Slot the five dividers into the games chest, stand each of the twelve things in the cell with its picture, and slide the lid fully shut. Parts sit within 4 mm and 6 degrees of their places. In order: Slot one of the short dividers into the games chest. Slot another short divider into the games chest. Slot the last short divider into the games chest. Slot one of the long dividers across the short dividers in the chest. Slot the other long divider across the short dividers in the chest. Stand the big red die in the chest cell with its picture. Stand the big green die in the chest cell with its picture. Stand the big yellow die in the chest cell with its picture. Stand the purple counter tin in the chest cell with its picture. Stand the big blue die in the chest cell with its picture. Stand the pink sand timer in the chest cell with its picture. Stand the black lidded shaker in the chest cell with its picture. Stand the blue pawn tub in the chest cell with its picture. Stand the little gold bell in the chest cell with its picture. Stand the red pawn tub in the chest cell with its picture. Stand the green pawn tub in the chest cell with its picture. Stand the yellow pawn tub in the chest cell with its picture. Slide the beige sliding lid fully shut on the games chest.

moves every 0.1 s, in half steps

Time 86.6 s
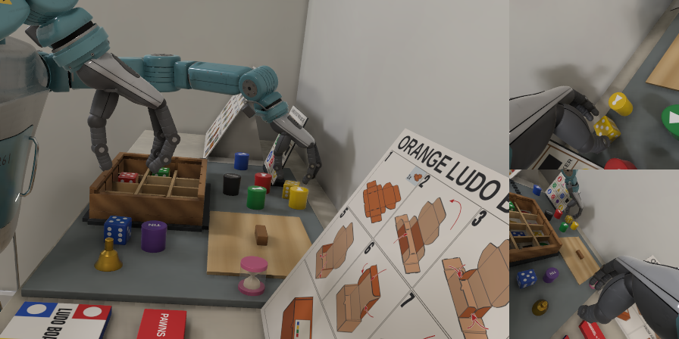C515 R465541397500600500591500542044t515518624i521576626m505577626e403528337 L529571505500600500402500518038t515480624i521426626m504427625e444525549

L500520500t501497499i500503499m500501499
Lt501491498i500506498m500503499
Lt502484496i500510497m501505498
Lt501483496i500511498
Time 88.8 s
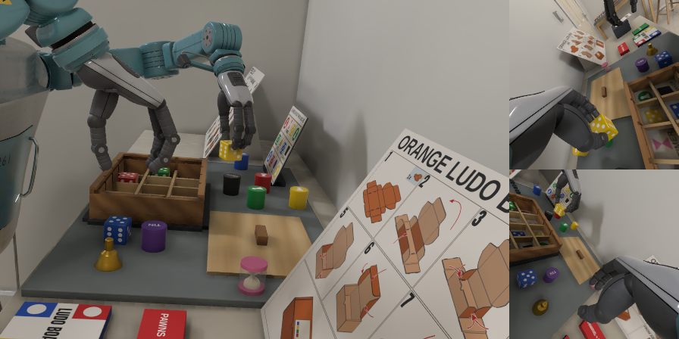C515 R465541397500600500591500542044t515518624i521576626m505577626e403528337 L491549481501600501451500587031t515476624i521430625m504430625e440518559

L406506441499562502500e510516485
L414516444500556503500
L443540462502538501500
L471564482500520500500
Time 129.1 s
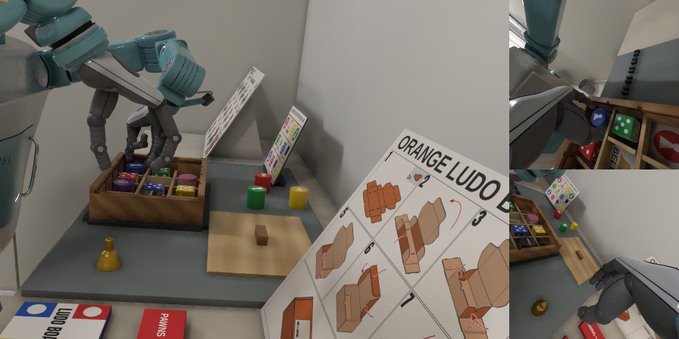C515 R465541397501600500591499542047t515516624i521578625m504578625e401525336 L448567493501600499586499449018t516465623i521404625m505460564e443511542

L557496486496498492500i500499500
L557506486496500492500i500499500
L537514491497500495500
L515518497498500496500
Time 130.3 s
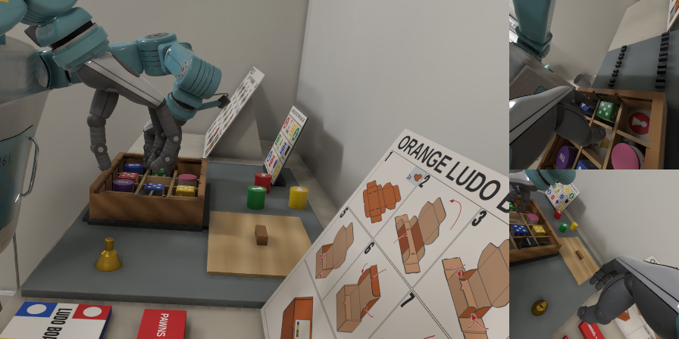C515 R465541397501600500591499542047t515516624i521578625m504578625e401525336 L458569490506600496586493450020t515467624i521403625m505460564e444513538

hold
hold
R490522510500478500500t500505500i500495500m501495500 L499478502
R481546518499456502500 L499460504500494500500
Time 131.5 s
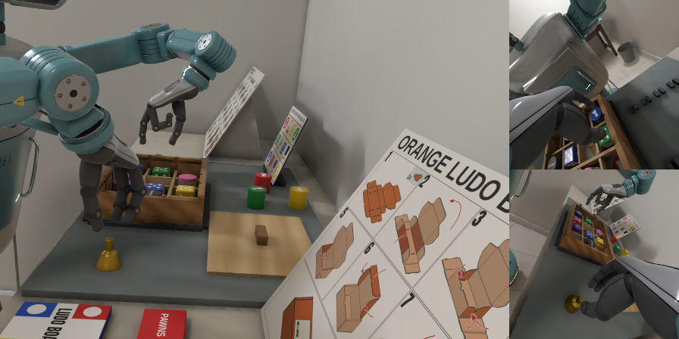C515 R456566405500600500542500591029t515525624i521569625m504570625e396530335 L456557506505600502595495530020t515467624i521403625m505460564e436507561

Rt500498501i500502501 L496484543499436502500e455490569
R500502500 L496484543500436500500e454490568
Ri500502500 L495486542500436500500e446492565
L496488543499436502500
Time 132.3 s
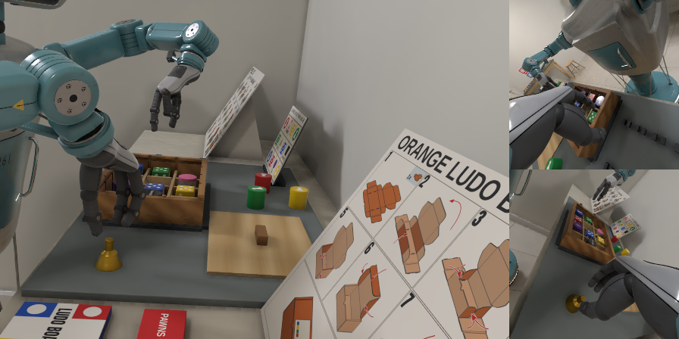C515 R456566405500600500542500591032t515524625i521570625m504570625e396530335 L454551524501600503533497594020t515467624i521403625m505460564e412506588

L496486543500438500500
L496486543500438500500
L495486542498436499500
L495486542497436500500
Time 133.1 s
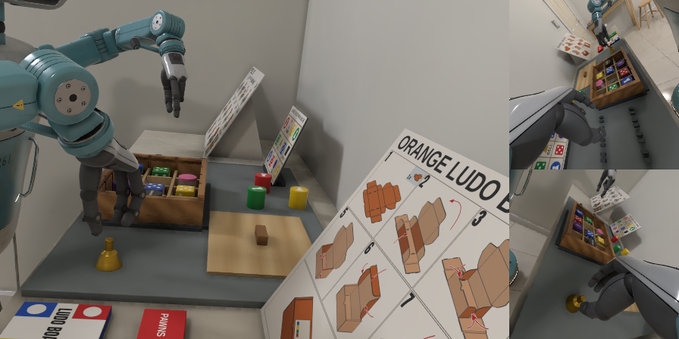C515 R456566405500600500542500591032t515524625i521570625m504570625e396530335 L452545542499600501444498583020t515467624i521403625m505460564e386515602

L495488545500436500500
L495486542498436499500
L495486542498436499500
L495486542500436500500
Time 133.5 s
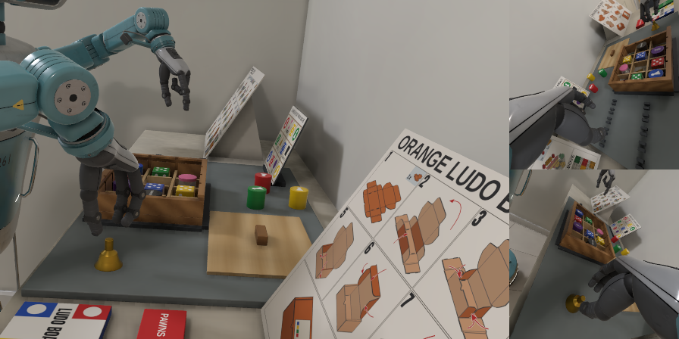C515 R456566405500600500542500591032t515524625i521570625m504570625e396530335 L451542551499600500413499549020t515467624i521403625m505460564e379521604

L497488536500446500500
L497490526501458498500
L498496516500476500500
L499498504500492500500
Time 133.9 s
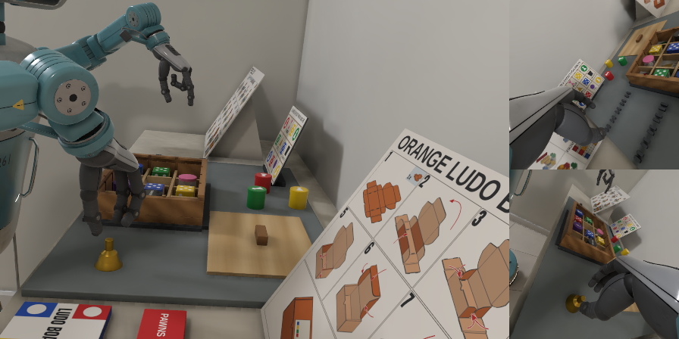C515 R456566405500600500542500591032t515524625i521570625m504570625e396530335 L451540556500600500403500525020t515467624i521403625m505460564e376522604

L500500500
hold
hold
R499516502t500506500i500496500m500496500
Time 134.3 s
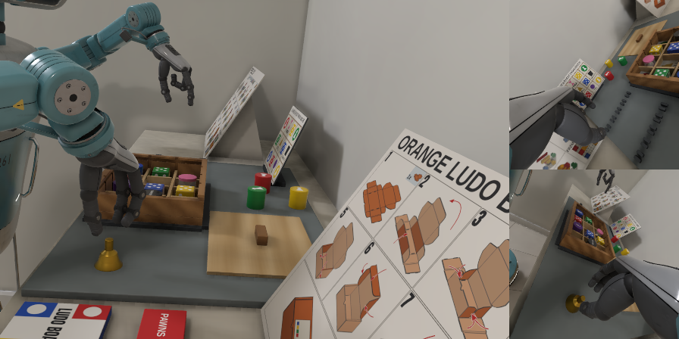C515 R456566405500600500542500591031t515524625i521570625m504570625e396530335 L451540556500600500403500526020t515467624i521403625m505460564e376522604

R499532502
R499538502i500496500m500495500
R500532500501498498500t500505500i500495500m500495500
R500520500t500504500m500495500
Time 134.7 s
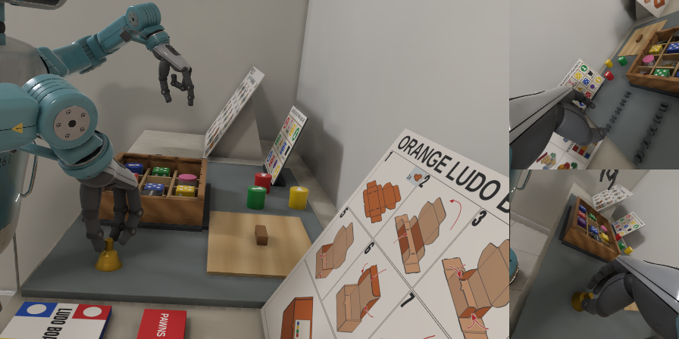C515 R456574405500600500542500591018t515531625i521564625m504564625e395530335 L451541556500600500403500526020t515467624i521403625m505460564e376522604

R500508500500500500500t500504500i500495500m500495500
Rt500505500i500495500m500495500
Rt500505500i500495500m500495500
Rt500505500i500495500m500495500
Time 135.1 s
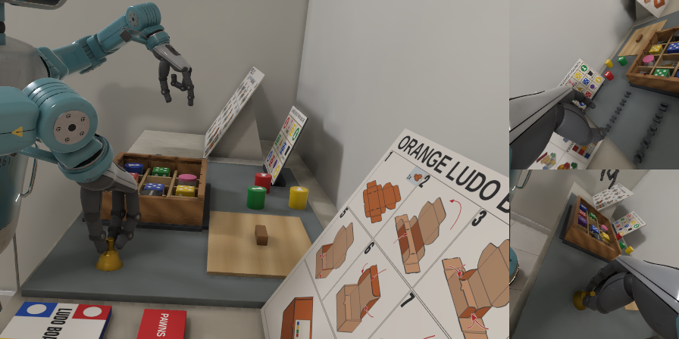C515 R456574405500600500542500591007t516536625i521559625m504558625e395531335 L451540556500600500403500526020t515467624i521403625m505460564e376522604

Rt500505500i500495500m500495500
Rt499500500i500499500m500495500
R500494500t500505498i500498499m500499499
R500472503t500510496i499495497m500499498
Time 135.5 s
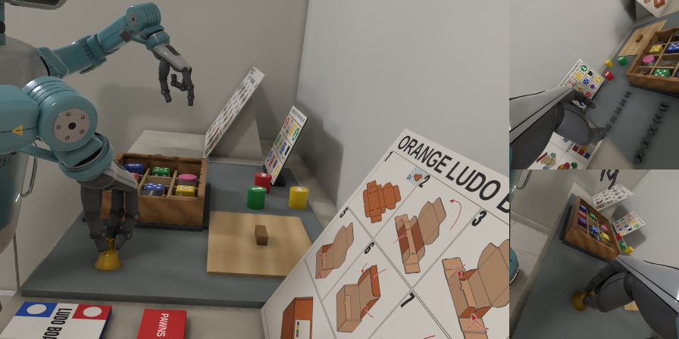C515 R456573405500600500542500591005t515537625i521557625m504556626e395530335 L451541556500600500403500526020t515467624i521403625m505460564e376522604

R501446511t501512496i499494498
R501430537t501509497m500497498
R502426565t501509497e568482518
R501442592t501510496i500492497m500496498e587476528
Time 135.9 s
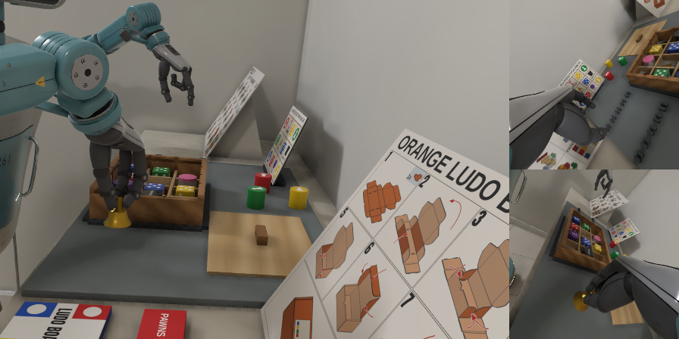C515 R456559415500600500542500591003t515538624i521557626m504557625e403529337 L451540556500600500403500526020t515467624i521403625m505460564e376522604

R501462608t501511496e599474540
R502480614t501512496i500491497m501495498e603478551
R503490615i499493497e601478562
R500496615e595476570
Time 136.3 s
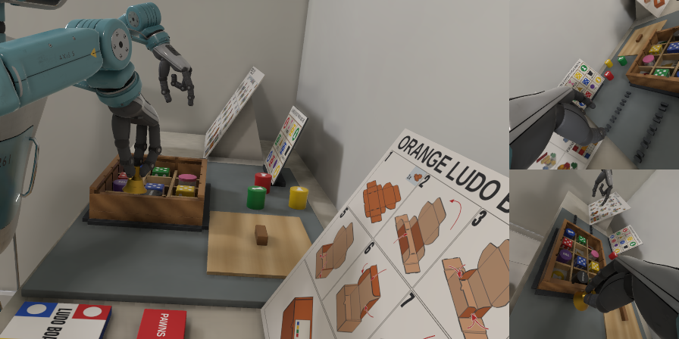C515 R456555439500600500542501591002t515539624i522556625m504557625e424523347 L451540556500600500403500526020t515467624i521403625m505460564e376522604

R500498615
R500500615
R502502614
R501506611
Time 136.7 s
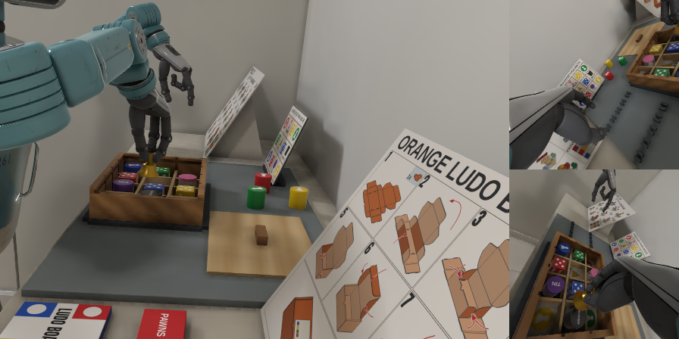C515 R457555463499600500542501591002t515539624i521556625m504557625e442519366 L451541556500600500403500526020t515467624i521403625m505460564e376522604

R501508605e552484595
R501516598e542490592
R503526587e532500582
R502540555
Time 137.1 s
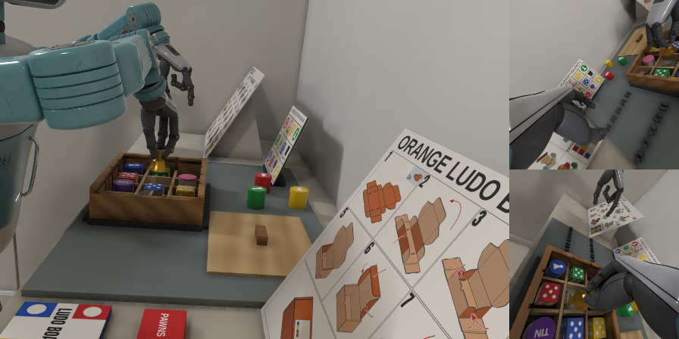C515 R457559482500600500542501591002t515539624i521556625m504557625e452517386 L451540556500600500403500526020t515467624i521403625m505460564e376522604

R500550526 L500500500
R501552506
R500546500
R501534498
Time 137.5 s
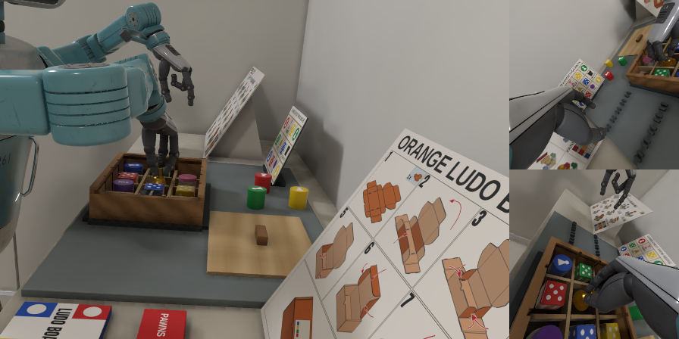C515 R457569484500600500542500591002t515539624i521556625m504557625e454523389 L451540556500600500403500526020t515467624i521403625m505460564e376522604

R500522500
hold
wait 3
R501500498
hold
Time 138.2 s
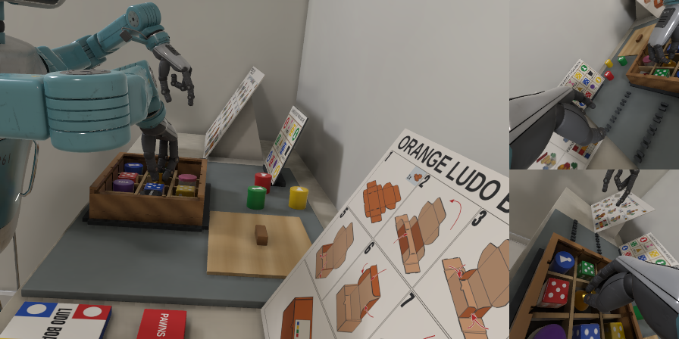C515 R457571484500600500542500591002t515539624i521556625m504557625e454524389 L451540556500600500403500526020t515467624i521403625m505460564e376522604

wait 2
R498500499
R497500498
R497500498
hold
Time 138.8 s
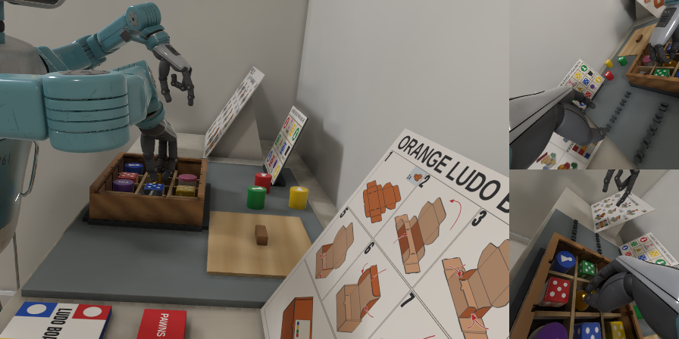C515 R457571483500600500542500591002t515539624i521556625m504557625e454524388 L451540556500600500403500526020t515467624i521403625m505460564e376522604

hold
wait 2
R499502502t501505499i500496499m500497499 L520508485500496500500
R497504500t500501500i500499500m500499500 L542516467500490500500
Rt500499500i500501500m500501500 L564524449500484500500
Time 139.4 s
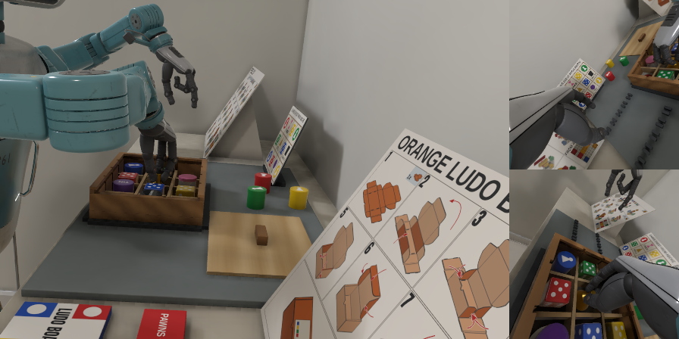C515 R456572484500600500542500591003t515538624i522556625m504557625e454525388 L455542553500600500403500523020t515467624i521403625m505460564e380519603

Rt500499500i500502500m500502500 L576526440500482500500
Rt500498500i500503500m500503500 L582528435500480500500
R500496500t500498500i500503500m500503500 L583530433498480499500
R500478497500502500500t500492500i500507500m500507500 L583532433500480497500
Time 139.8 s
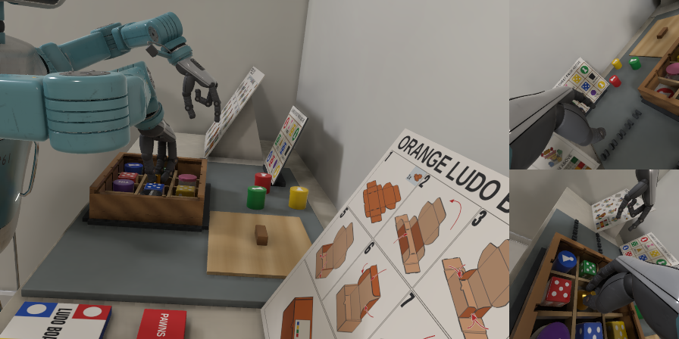C515 R456572483500600500542500591009t515536624i522559625m504560625e454525388 L471548540499600500400499509020t515467624i521403625m505460564e399509596

R502458488500504500500m500505500 L583530433500480497500
R505450455500510500500e482468458 L583530433500480497500
R508454419500518500500m500501500e467468425 L582530435500480497500
R508462397500524500500 L578530437500480500500
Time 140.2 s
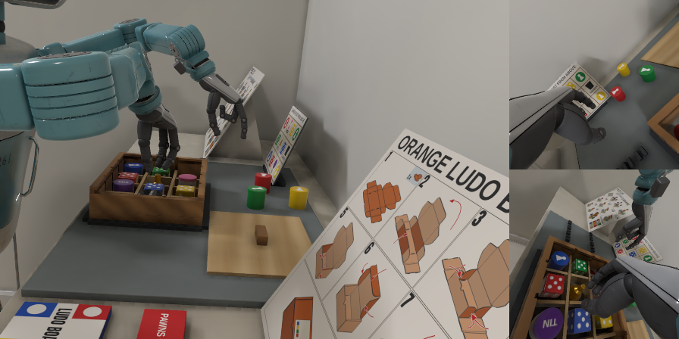C515 R457563475500600500549500587021t515529624i522565625m504565625e450519380 L488554526500600500400500495020t515467624i521403625m505460564e418505583

R510466391500526500500 L577528439500482500500
R510468388500526500500 L574530442500482497500
R511470386500526500500 L568532447500484497500
R510468388497526500500i499500500 L550532460500488497500
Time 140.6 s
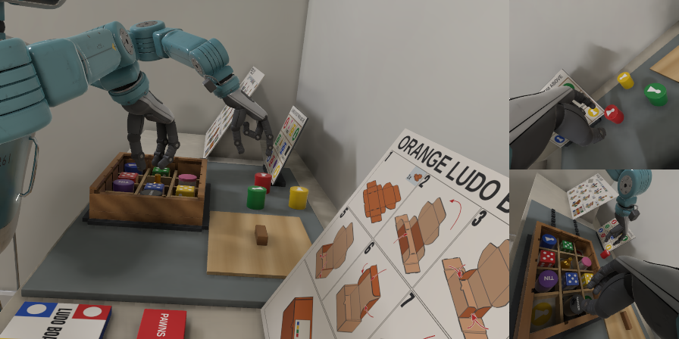C515 R459556451501600501564499577021t515529624i522565625m504565625e437518360 L503561514499600500402499482020t515467624i521403625m505460564e433507566

R511468389497526500500 L533530475501492498500
R511468389499526502500e415502430 L516524490
R510468388500526500500 L505516497
R510468388498526499500 L500508500498500499500
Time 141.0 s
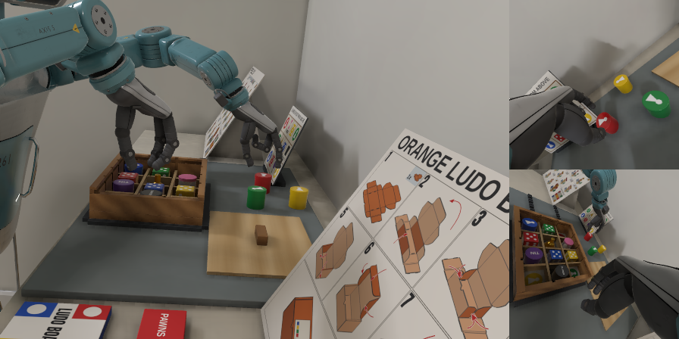C515 R461549428500600501578499563021t515529624i521565625m504565625e420520345 L508566511500600501402500479020t515467624i521403625m505460564e436510561

R510468391497526500500
R511470389499526502500
R511470393500524500500
R507476414500520500500
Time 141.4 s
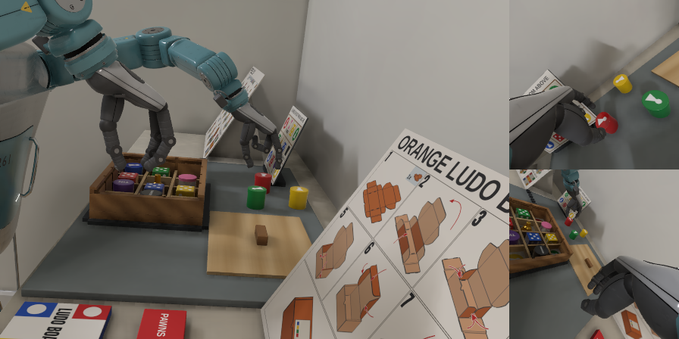C515 R463543405500600501588499548021t515529624i521565625m504565625e404524338 L508566511500600500402500479020t515467624i521403625m505460564e436510562

R506484441497514500500
R504492470497508500500
R503496490
hold
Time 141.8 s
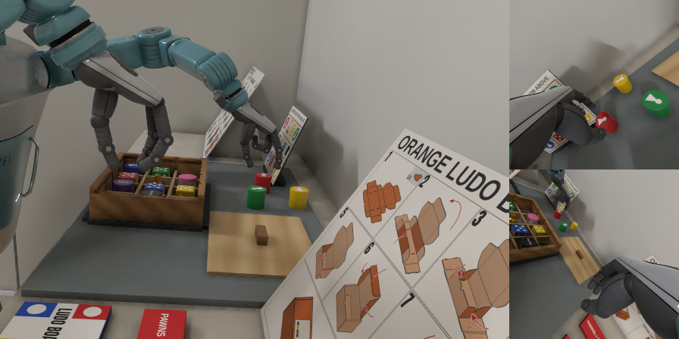C515 R464540396500600500591500542021t515529624i521565625m504565625e400525336 L508566511500600500402500479020t515467624i521403625m505460564e436510562

hold
hold
L500512500
L500524500e501502498
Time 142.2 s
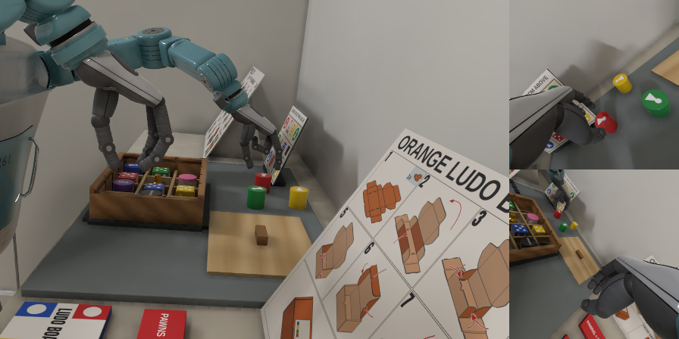C515 R464540397500600500591500542021t515529624i521565625m504565625e401525336 L508568511500600500402500479020t515467624i521403625m505460564e436510562

L500532500500498500500
L500528500
L497522498
L494512498
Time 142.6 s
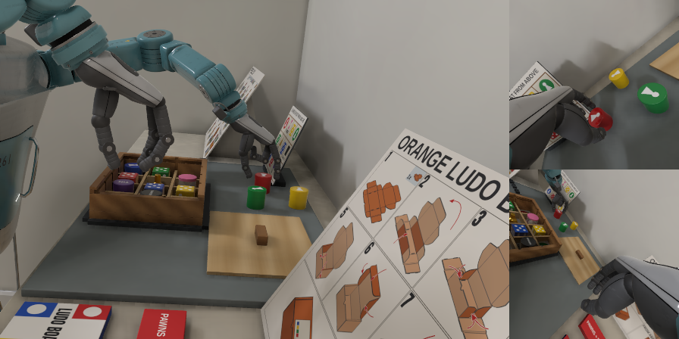C515 R464540397500600500591500542021t515529624i521565625m504565625e401525336 L507573510500600500402500478020t515467624i521403625m505460564e437512561

L496506499
hold
hold
hold
Lt500493499i500505501
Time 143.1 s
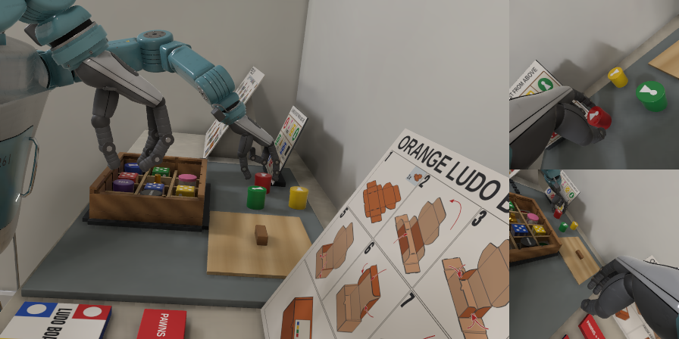C515 R464540397500600500591500542021t515529624i521565625m504565625e401525336 L507573510500600500402500478020t515466624i521403625m505460564e437512561

Li500506501
Lt500493499
Lt501495499i500503500
Lt501495499i500502500
Lt501492498
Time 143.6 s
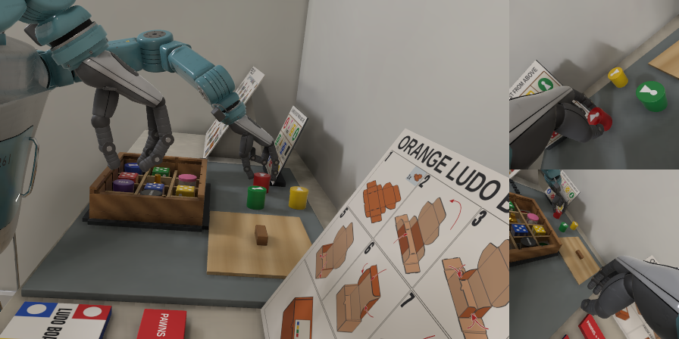C515 R464540397500600500591500542021t515529624i521565625m504565625e401525336 L507573510500600500402500478010t516459623i521408626m505460564e437512561

Lt502490497i500503500
Lt502490497
hold
Lt501494498
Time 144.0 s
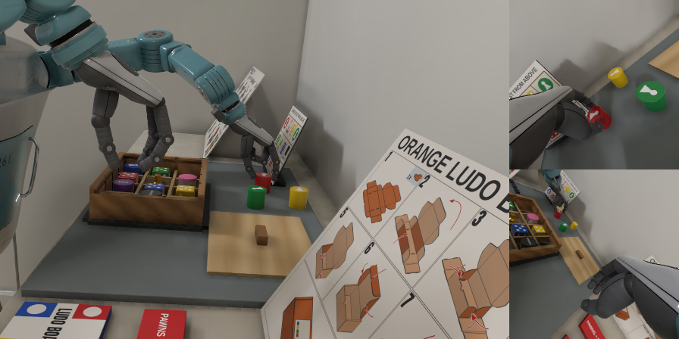C515 R464540397500600500591500542021t515529624i521565625m504565625e401525336 L507573510500600500402500478007t517454622i522405625m505460564e437512561

Lt500498499
hold
hold
L500474500
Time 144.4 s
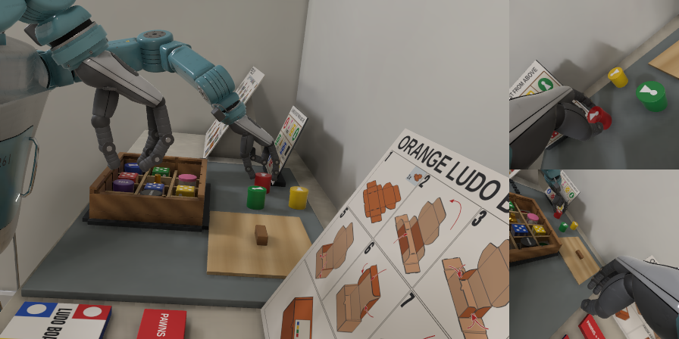C515 R464540397500600500591500542021t515529624i521565625m504565625e401525336 L507573510500600500402500478008t516456623i521406625m505460564e437512561

L500446500
L500416500
L496404499500498500500e487456494
L475408490500488500500e483446486
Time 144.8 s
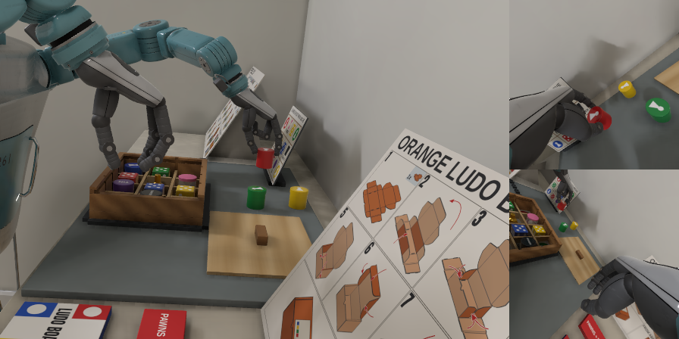C515 R464540397500600500591500542021t515529624i521565625m504565625e401524336 L506556510500600500403500476008t516456623i521406625m505460564e435506561

L449426480500474500500
L424460467502460501500
L407486462502450501500
L397498459500444500500e499464453
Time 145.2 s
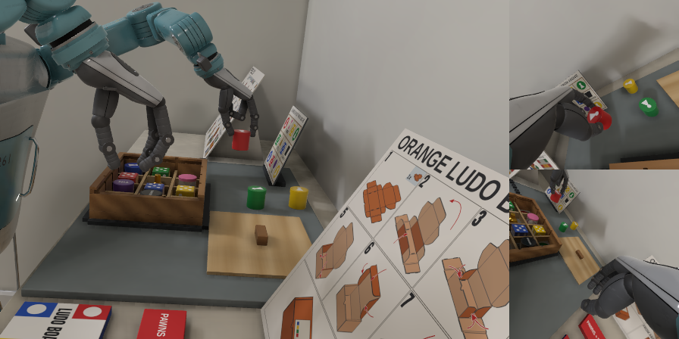C515 R464540397500600500591500542021t515529624i521565625m504565625e401524336 L490548504500600500414500449008t516456623i521406625m505460564e433496556

L396500461500442500500e501468447
L397504459502444501500e496460438
L403512461500448503500e491458434
L430536472500462503500e500480449
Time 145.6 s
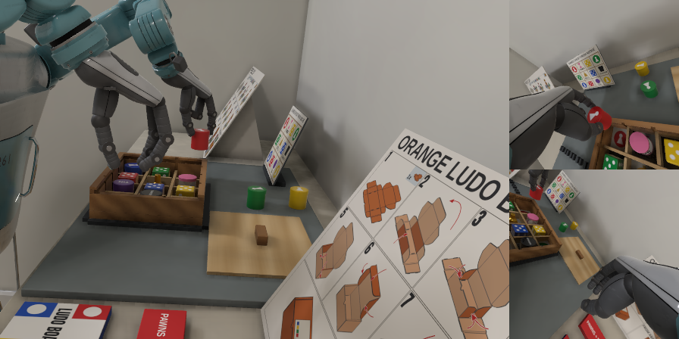C515 R464540397500600500591500542021t515529624i521565625m504565625e401524336 L470549496501600500439500421008t516456623i521406625m505460564e432488544

L458558485502476501500
L482564494
L494554498499496502500
L500536500
